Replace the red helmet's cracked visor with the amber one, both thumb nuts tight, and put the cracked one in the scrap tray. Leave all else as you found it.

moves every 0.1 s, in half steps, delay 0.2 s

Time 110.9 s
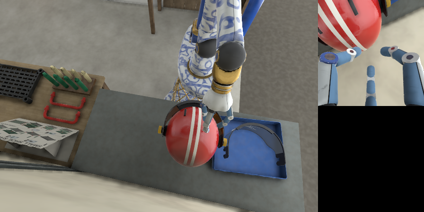C569 R533651292497587450547457423044t500470647i526515646m474515646e546587404

R376522487489458481500
R377524489483456475500
R382526486478454473500
R392534488473452471500
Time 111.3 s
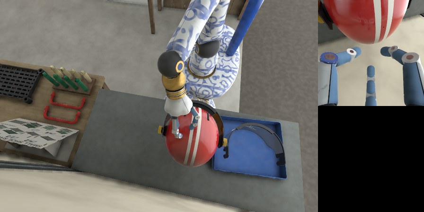C569 R509655290524582448561446442045t500470647i526515647m474515646e547588382

R403546498473452467500
R422558509472454465500
R440568514470456466500e357596443
R459574520469458464500e360592482
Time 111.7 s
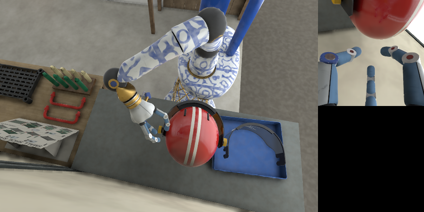C569 R490664289559564450561425475045t500470647i526515647m474515646e526604349

R473580527469460464500e367594505
R483586528466462463500e378604515
R492588529466464463500e382612531
R496584529467468465500e383620552
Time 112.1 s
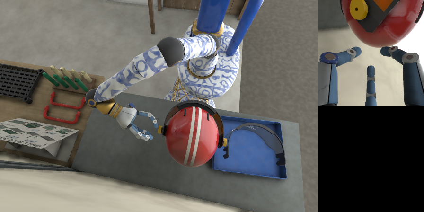C569 R484680294585535461541409510045t500470647i526515647m474515646e499625348

R495576527469472468500e396630566
R496560520474480475500e422622563
R497540512481486480500e448606552
R499520507490492489500e475564530
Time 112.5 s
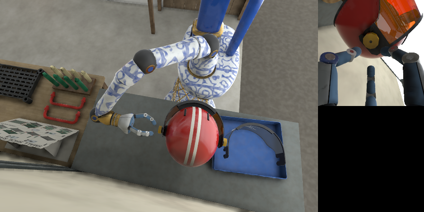C569 R483696300597506476514408536045t500470647i526515647m474515646e477651359

Re493522512
hold
hold
R509500500478502504500e494498514
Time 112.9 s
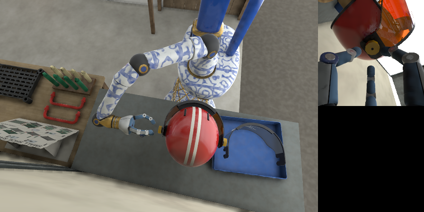C569 R483698301598500479509409540045t500470647i526515647m474515646e474659363

R516500501455502508500e487504537
R521500503442500513500e482516549
R522500500436500515500e480528550
R521500498438500515500e482546558
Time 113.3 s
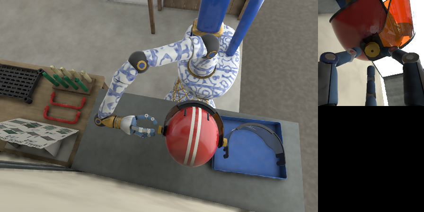C569 R485698301598499479513423562045t500470647i526515647m474515646e472661369

R517498498445500511500e481572561
R515498499452502510500
R514498497452502512500
R514496497456500510500
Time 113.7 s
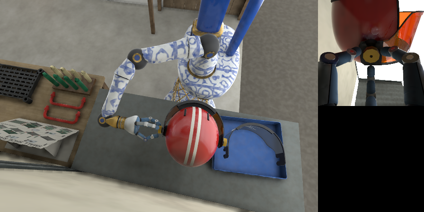C569 R490699301598499479519456588045t500470647i526515647m474515646e468674381

R510498497461500508500
R505498497476502505500
hold
hold
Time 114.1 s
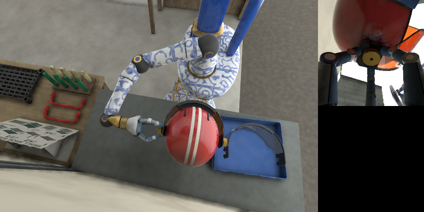C569 R492699300598500478521482596045t500470647i526515647m474515646e470691385

hold
R501502502504500498500t500506500i495497500m504498500e500504500
R499502503506500499500t500511500i490495500m509495500e500504500
R499502503510500497500t500504499i495497499m504498499e500502500
R501500502514500497500t500513495i483490492m517490493
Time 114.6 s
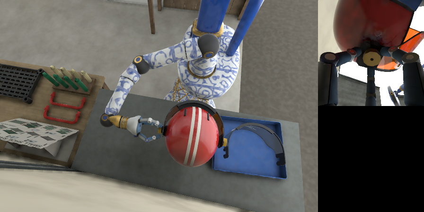C569 R492699301598500478521480596036t500475647i522513647m477513646e470692385

R501500502524500495500t500523488i472484482m527484483
R500500500536498491500t500526486i470483479m530483480
R498500501566498485500t500522489i474486484m524487485
R498500501597500480500t500524487i472483480m527486482
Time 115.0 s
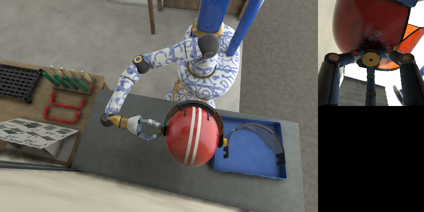C569 R492699301598500478520467592028t500477646i519511646m481510645e470690385

R498500501611500477500t500526485i469481477m530484479
R498500501613500476500t500527484i467480475m532483477
R498500501612498474500e497460490
R499500503612498474500t500527485
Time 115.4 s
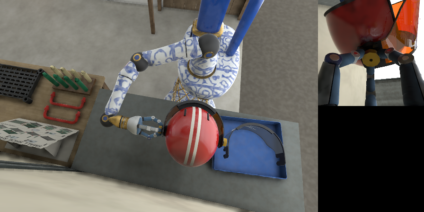C569 R492699300598500478511414550027t500478645i519511645m481510645e468681384

R499500503613498476500
R499498503613500476500
R498498501613500476500
R498498501613498476500
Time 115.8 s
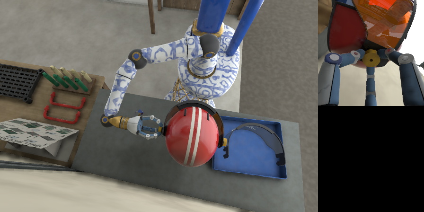C569 R492699301598500479494404471027t500478645i519512645m481510645e468672382

R498498501613498476500e505468478
R498498501612498474500
R498498501612500474500i468479475m532484477
R498498501613498476500
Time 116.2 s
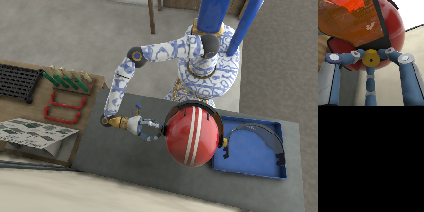C569 R492699301598501479481457412027t500478645i519511645m481510645e469665377

R498498501613498476500
R497498499612498474500
R497500499610500475500
R497500499610500475500
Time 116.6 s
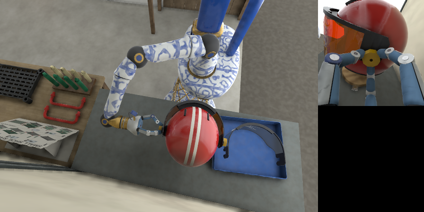C569 R492699301598500479482548414027t500478645i519511645m481510645e471658371

R497500499613498476500
R497500499612498474500e512486474
R497500499612498474500
R497500499613500476500
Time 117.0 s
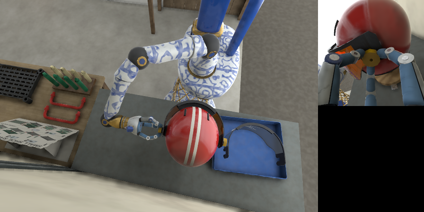C569 R492699301598500480493594467027t500478645i519511645m481510645e474654366

R497500499613498476500e509492487
R497502499612498474500e504502494
R496502497612500474500e499504498
R497502499613500476500e501498497
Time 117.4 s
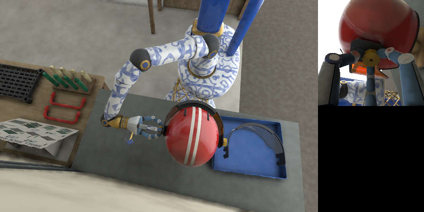C569 R492699301598500479510588546027t500478645i519511645m482510645e476652362

R497502499613498476500e500502500
R497502499612498474500e497506504
R497502499612500474500
R497502499604500476500
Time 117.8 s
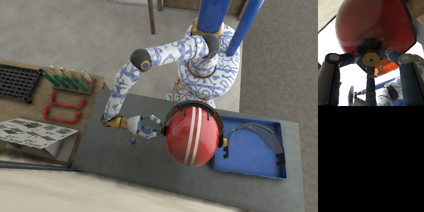C569 R492699301598500479520524595027t500478645i519511645m482510645e476651363

R497502499566500485500
R497502499526500494500
hold
hold
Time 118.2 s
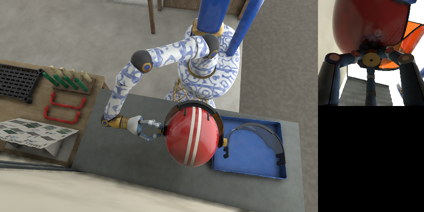C569 R492699301598500478520463591027t500478645i519511645m482510645e477650360

R500500500500500500500t500526485i468478475m532484477
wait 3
R498502501496500502500t500523488i472481480m528486482
R496502502492500502500t500510496i487491494m513494494
R496502502490500503500t500499500i500500501m501500500
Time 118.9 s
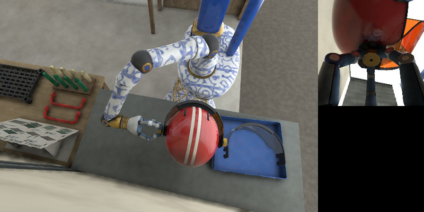C569 R492699301598500479520463591027t500478645i519511645m482510645e477650360

R498502501486500503500t500499500i501500500m500501500
R498502501476500505500t500499500i502500500m500501500
R500502500461502508500t500499499i502500499m500501499
R500500500434502515500t500497499i504501499m499502499
